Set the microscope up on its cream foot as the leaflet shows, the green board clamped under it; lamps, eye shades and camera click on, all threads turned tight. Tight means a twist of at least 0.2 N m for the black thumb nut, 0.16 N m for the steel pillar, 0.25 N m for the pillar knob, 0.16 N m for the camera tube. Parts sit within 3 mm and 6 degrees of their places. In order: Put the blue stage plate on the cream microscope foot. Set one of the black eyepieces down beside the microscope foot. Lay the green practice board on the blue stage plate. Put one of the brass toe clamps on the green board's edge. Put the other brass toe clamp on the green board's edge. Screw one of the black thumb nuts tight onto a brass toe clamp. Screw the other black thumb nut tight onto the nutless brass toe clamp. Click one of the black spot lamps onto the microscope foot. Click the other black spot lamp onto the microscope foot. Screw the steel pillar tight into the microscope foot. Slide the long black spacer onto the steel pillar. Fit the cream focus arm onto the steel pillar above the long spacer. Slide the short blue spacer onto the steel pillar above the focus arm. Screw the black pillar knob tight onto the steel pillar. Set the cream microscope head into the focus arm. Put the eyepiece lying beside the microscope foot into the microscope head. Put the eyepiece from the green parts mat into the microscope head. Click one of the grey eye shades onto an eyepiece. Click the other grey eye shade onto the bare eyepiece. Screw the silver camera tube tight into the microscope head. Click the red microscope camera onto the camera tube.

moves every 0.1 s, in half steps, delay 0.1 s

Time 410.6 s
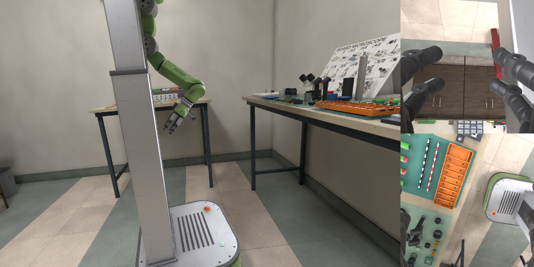C515 R607448374503600495409500458126t518426647i518574647m482574647r482426647e534413387 L453550490434574493511500401049t518533647i518467646m482467646r482533646e439449487

B537564472
B537565471
B537565471
B537563472
B537562473
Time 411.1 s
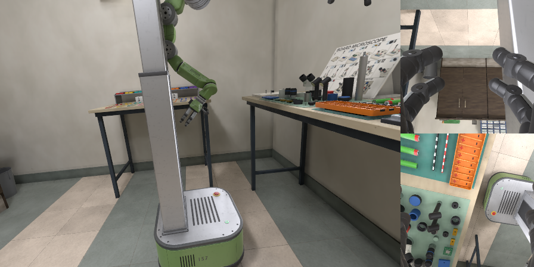C515 R612448398502600495405500468126t518426647i518574647m482574647r482426647e541413419 L471550530433574500501500400049t518533647i518467646m482467646r482533646e457449528

B536561473
B534558474
B532556475
B531554476
B529551478
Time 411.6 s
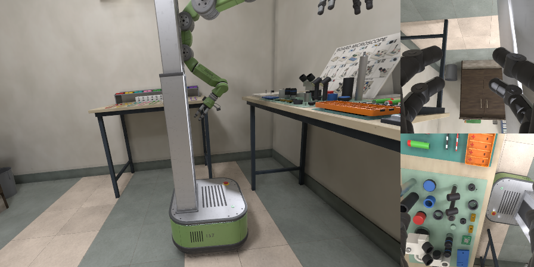C515 R619448419501600495403500478126t518426647i518574647m482574647r482426647e550413446 L492550563433574506491500400049t518533647i518467646m482467646r482533646e478449564

L498500498 B527548479
B525544481
B523540482
B520535484
B518531486
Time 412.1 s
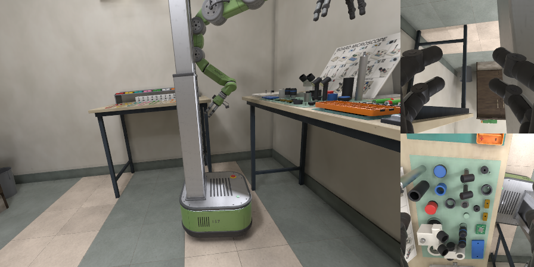C515 R626448434501600495401500485126t518426647i518574647m482574647r482426647e559413467 L510550588434574511484500401049t518533647i518467646m482467646r482533646e496449590

B515527489
B512522491
B510517492
B507513494
B504508497
